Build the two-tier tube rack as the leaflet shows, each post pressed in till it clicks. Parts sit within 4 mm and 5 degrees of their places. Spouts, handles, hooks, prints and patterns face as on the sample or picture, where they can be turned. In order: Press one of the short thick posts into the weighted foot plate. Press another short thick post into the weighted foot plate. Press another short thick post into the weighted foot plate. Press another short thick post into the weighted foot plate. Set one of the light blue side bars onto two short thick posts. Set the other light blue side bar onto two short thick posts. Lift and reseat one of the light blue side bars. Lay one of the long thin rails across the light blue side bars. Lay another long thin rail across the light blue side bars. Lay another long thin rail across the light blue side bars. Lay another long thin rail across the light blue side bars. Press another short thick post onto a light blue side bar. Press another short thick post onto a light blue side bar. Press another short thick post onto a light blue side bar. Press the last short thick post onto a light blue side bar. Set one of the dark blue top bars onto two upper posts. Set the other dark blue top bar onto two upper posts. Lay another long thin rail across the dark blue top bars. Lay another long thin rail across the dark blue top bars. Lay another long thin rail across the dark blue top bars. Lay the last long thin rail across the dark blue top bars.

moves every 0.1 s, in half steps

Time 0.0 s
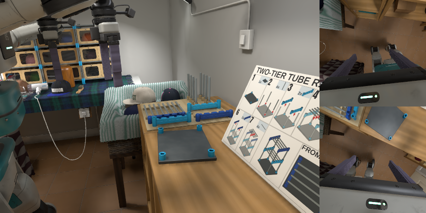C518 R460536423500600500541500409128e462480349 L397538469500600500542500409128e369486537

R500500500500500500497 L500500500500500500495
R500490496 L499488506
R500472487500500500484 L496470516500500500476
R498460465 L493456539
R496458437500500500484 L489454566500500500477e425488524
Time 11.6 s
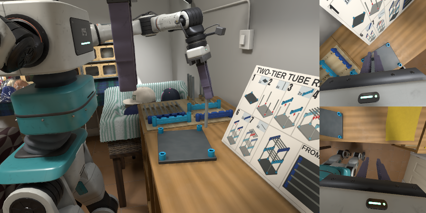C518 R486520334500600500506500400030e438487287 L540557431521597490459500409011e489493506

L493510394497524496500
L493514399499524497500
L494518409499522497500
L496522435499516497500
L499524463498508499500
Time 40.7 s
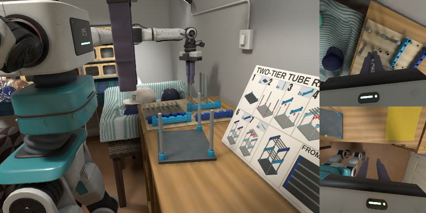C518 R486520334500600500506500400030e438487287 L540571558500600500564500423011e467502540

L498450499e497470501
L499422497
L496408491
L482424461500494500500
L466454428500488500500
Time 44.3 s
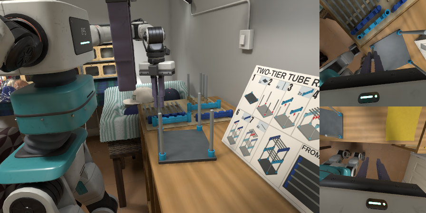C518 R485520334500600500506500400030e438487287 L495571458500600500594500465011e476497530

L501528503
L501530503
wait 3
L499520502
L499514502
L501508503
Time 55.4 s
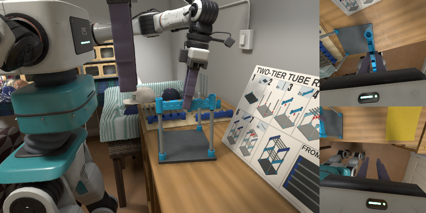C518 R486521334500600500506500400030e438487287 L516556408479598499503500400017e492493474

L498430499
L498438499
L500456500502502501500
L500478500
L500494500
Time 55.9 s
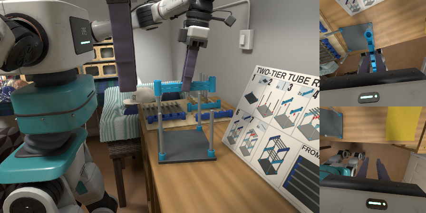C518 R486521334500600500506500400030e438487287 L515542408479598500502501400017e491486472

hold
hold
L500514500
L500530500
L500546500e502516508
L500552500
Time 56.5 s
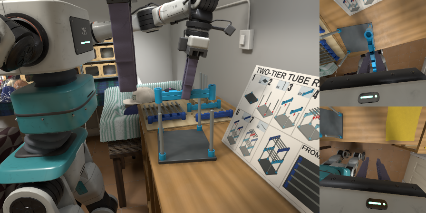C518 R486520334500600500506500400030e438487287 L515550408479598501502501400017e491489472

L500544500
L500532500
L500516500498500499500
L500504500
hold
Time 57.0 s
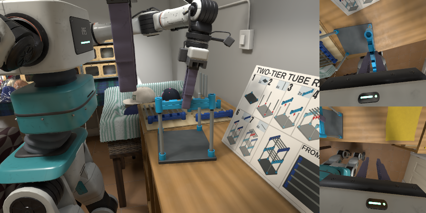C518 R486521334500600500506500400030e438487287 L515555408479598500502500400017e492492474

hold
L503502499
L503506499500498500500
L502512501
L500516500
L500520500
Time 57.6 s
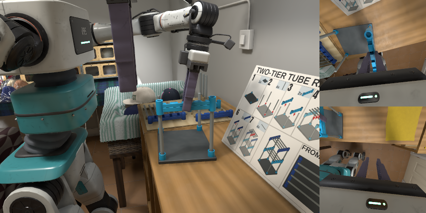C518 R486521334500600500506500400030e438487287 L516558408479598499503500400017e492493473

L500520500
L500512500
L500504500
hold
hold
L500480500
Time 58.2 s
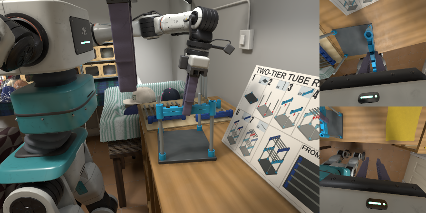C518 R486521334500600500506500400030e438487287 L516561408479598499503500400017e492495474

L500458500
L498438499
L498428499500502500500
L500438500
L498456499
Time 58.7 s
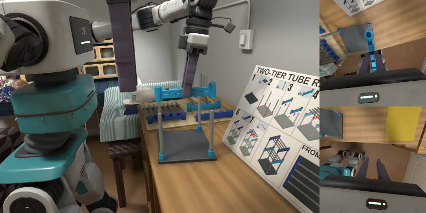C518 R486521334500600500506500400030e438487287 L515545408480598500502500400017e491487473

L498478499
L500492500
hold
hold
L500514500
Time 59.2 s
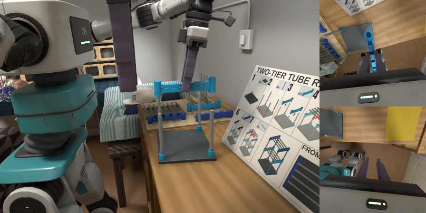C518 R486521334500600500506500400030e438487287 L515543408479598500502500400017e491486472

L500532500
L502546501
L502552501
L500544500
L499532502
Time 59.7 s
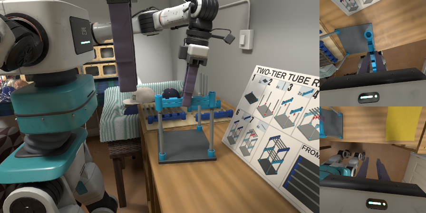C518 R486521334500600500506500400030e438487287 L515554408479598500502500400017e492492473

L500516500
hold
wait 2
L500500500
L502502501
L502510501500498500500
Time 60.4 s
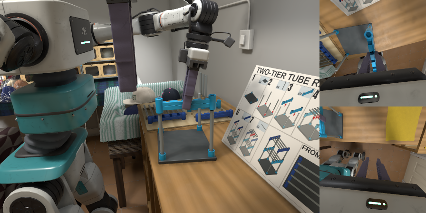C518 R486521334500600500506500400030e438487287 L516556408479598500502500400017e492493473

L500516500
L499520502
L500520500
L500512500
L500504500
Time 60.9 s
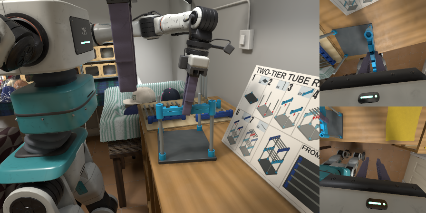C518 R486521334500600500506500400030e438487287 L515560408479598500503500400017e492495474

hold
hold
L500510500
L500520500
hold
L500512500
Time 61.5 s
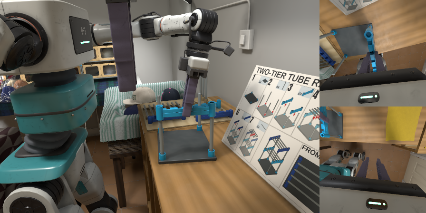C518 R486520334500600500506500400030e438487287 L515562408479598499503500400017e492496474

hold
hold
L500510500
L500506500500500500513
hold
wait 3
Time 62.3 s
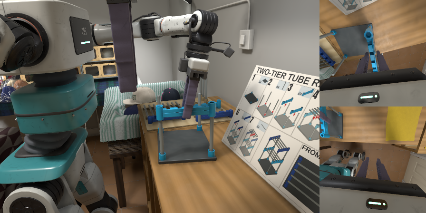C518 R486521334500600500506500400030e438487287 L515562408479598499503500400030e492496474

hold
hold
hold
L500500500500500500470
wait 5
L500504500
L500510500
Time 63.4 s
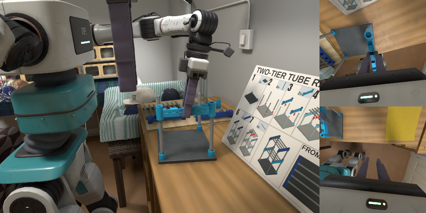C518 R486520334500600500506500400030e438487287 L515562408479598499503500400017e492496474

L500516500
L500524500
R502502501 L500528500
hold
hold
hold
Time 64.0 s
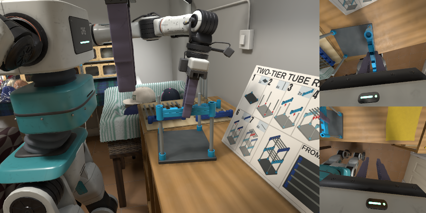C518 R485521335500600500506500400030e438487287 L515562408479598499503500400017e492496474

L500520500
L500510500
L500502500
L500496500
L500494500
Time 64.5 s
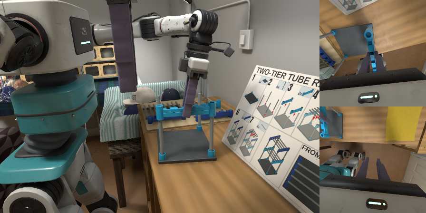C518 R486521334500600500506500400030e438487287 L515562408479598499503500400017e492496474

hold
hold
hold
L498486499
L498472499
L498458499
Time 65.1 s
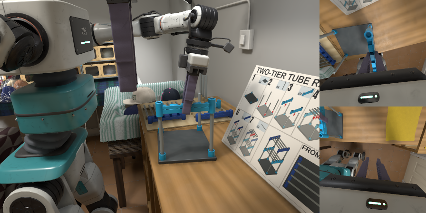C518 R486521334500600500506500400030e438487287 L515560408479598499503500400017e492494474

L500446500
L500428500
L498414499
L500410500
L500414500
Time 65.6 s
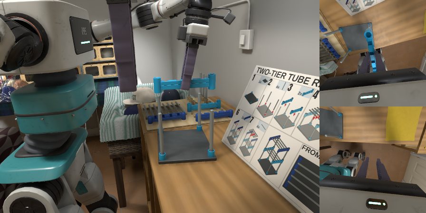C518 R486521334500600500506500400030e438487287 L515538408479598499503500400017e491484472

L500434500
L500460500e490466490
L500498500e494478499
L500532500e502504508
L500564500e510526512
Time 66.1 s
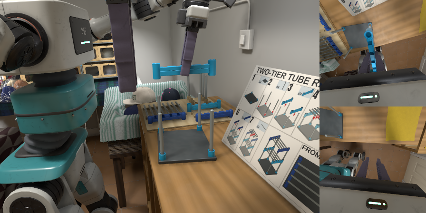C518 R486521334500600500506500400030e438487287 L515532408479598500502500400017e489478470

L502582501
L502588501
L500584500
L499566502
L500542500
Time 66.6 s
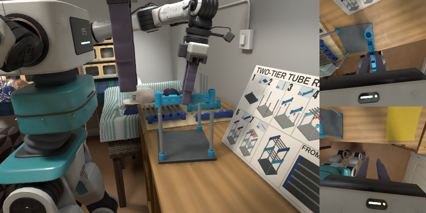C518 R486521334500600500506500400030e438487287 L515553408479598500502500400017e492489473

L500520500
L500506500
hold
hold
L500502500
L502504501500502500500
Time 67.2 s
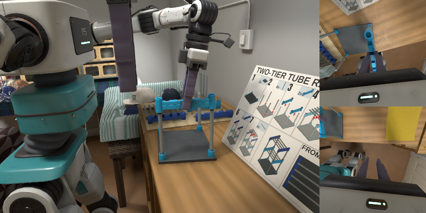C518 R486521334500600500506500400030e438487287 L515556408479598499503500400017e492490474

L502510501
L500516500
L500520500
L500520500
L500512500
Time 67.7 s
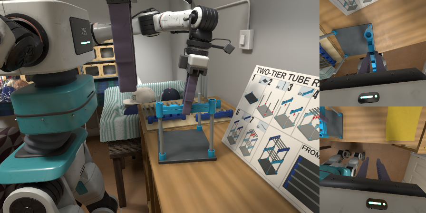C518 R486521334500600500506500400030e438487287 L515561408479598500502500400017e492493474

L500504500
hold
hold
L500512500
L500522500
L500526500
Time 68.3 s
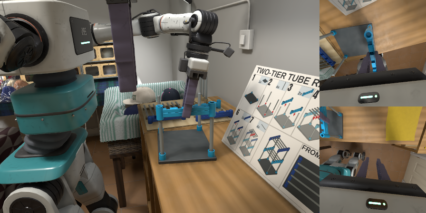C518 R486521334500600500506500400030e438487287 L515562408479598500502500400017e492494474

L500532500
L500540500
L500546500
R505502498 L500548500
hold
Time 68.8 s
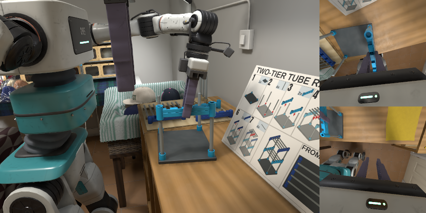C518 R485520335500600500506500400030e438487287 L515562408479598499502500400017e492494473

hold
L500530500
L500514500
L500502500
L500494500
L500492500
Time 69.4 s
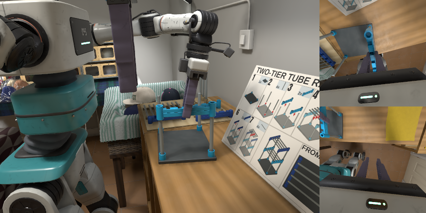C518 R486521334500600500506500400030e438487287 L516562408479598500502500400017e492494474

hold
hold
hold
L500504500
L500508500500500500513
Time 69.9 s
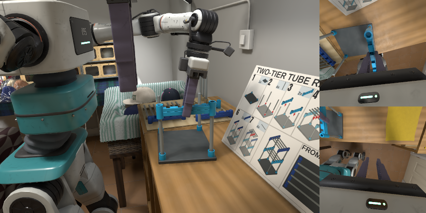C518 R486521334500600500506500400030e438487287 L515562408479598500502500400017e492493474

hold
hold
hold
hold
hold
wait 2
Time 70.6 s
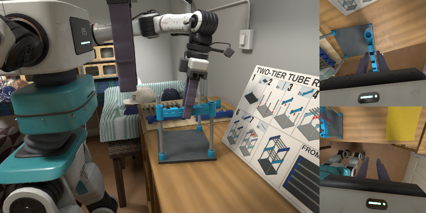C518 R486521334500600500506500400030e438487287 L515563408479598500502500400030e492494474

L500480500500500500504
L500456500
L501434507
L501424519501500498500
L504450552501498494500
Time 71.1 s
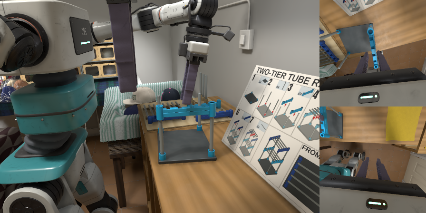C518 R486521334500600500506500400030e438487287 L516552409480598500502500400034e492487475

L509486586502496492500e498480589
L512512601502496492500e493492603
L512524601500498491500e490498596
L511528599502498492500e483508595
L511528599502496492500e479508586
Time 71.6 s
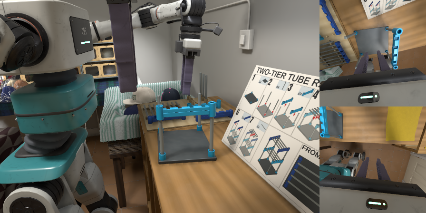C518 R486521334500600500506500400030e438487287 L518552436489599500505501400034e489485501

L514530598503496490500e475510582
L516530597503498490500
L519530596502498492500
L524532596502496492500
L529530595501496489500
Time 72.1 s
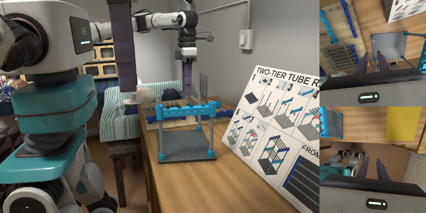C518 R486521334500600500506500400030e438487287 L523559460497600501508501400034e481489522

L532530594501496489500
L534530593502496492500
L537530592502496492500
L542528591501498489500e470510536
L545530590501498489500e473506529
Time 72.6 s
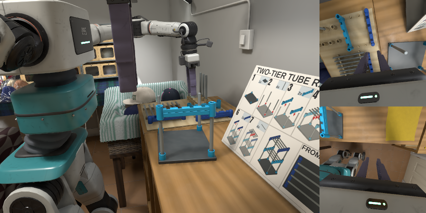C518 R486521334500600500506500400030e438487287 L532567485506600502511501401034e472494535

L546528588501496489500e479510523
L549528587501496489500e483518518
L550532585501496489500
L548536584501496489500
L545540578503498490500
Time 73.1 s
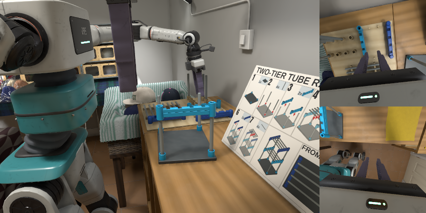C518 R486521334500600500506500400030e438487287 L546577511516599502515500401034e468498540

L538546565502498492500
L525544543501498494500
L514536521
L505520507
hold
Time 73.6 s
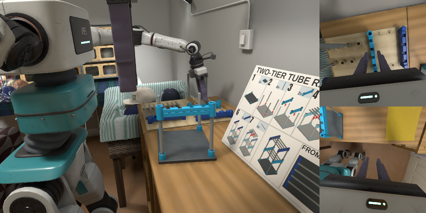C518 R486521334500600500506500400030e438487287 L552587522520598503516500401034e468503539

hold
hold
hold
L502522501
L504544502499498497500
L503550499
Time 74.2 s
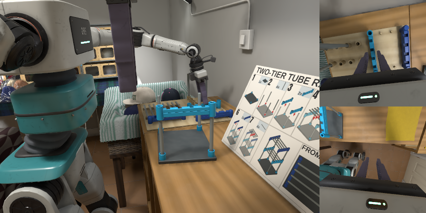C518 R486521334500600500506500400030e438487287 L553592522521598504516500401034e469506538

L501542498
L498524499
L500508500
hold
L500500500500500500466
hold
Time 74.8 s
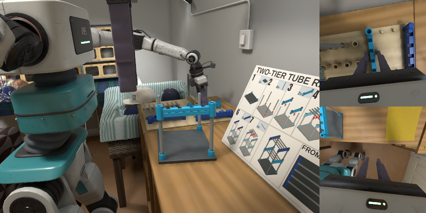C518 R486521334500600500506500400030e438487287 L553597522521598503517500401034e469508537

hold
hold
hold
hold
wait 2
L500478500
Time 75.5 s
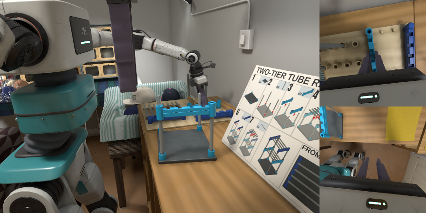C518 R486521334500600500506500400030e438487287 L553597522521598503517500401017e469508537

L498452499500498500500
L497424494499492502500
L492408485495482504500
L485408474493466505500
L477422463490452506500e497460501
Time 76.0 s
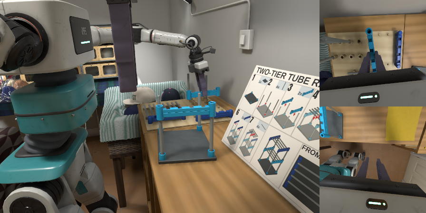C518 R486521334500600500506500400030e438487287 L551577519519598503531497405017e468500540

L475442457490444506500e502470496
L473462456489442508500e509478491
L473476456489442508500
L473482456492442507500
L475486457492442507500
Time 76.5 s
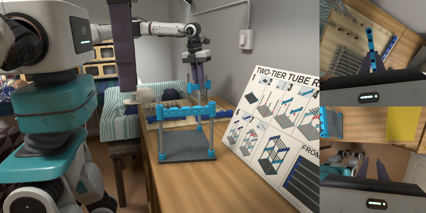C518 R486521334500600500506500400030e438486287 L544567507511599503576493435017e469494538

L475486457494442508500
L475486457494442508500
L474486455494442506500
L473488456496442507500
L475486457498442508500
